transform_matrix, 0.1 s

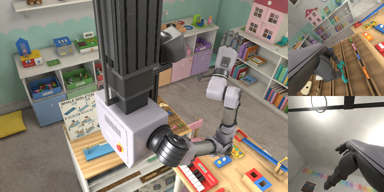R 461 -76 909, 87 49 4, -3 -3 100, 96, tips 15 -12 123, 26 105 124, 5 106 125, -16 106 122, -40 102 103. L 495 337 79, 4 0 -100, -99 -11 -4, 13, tips 15 -27 124, 22 -66 125, 5 -43 74, -11 -40 66, -27 -38 59. Base. Camera -400 -594 1388, 48 60 -64, 79 -61 2
right matrix: -0.493 -0.025 0.870 0.461 0.870 -0.029 0.492 -0.076 0.013 0.999 0.036 0.909; gripper: 0.096; thumb: 0.015 -0.012 0.123; index: 0.026 0.105 0.124; middle: 0.005 0.106 0.125; ring: -0.016 0.106 0.122; little: -0.040 0.102 0.103
left matrix: 0.106 -0.994 0.039 0.495 -0.994 -0.107 -0.003 0.337 0.008 -0.039 -0.999 0.079; gripper: 0.013; thumb: 0.015 -0.027 0.124; index: 0.022 -0.066 0.125; middle: 0.005 -0.043 0.074; ring: -0.011 -0.040 0.066; little: -0.027 -0.038 0.059
base: 0.000 0.000 0.000

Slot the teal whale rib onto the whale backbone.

left matrix: 0.107 -0.993 0.040 0.495 -0.994 -0.107 -0.003 0.337 0.007 -0.039 -0.999 0.079; gripper: 0.010; thumb: 0.015 -0.030 0.124; index: 0.022 -0.064 0.125
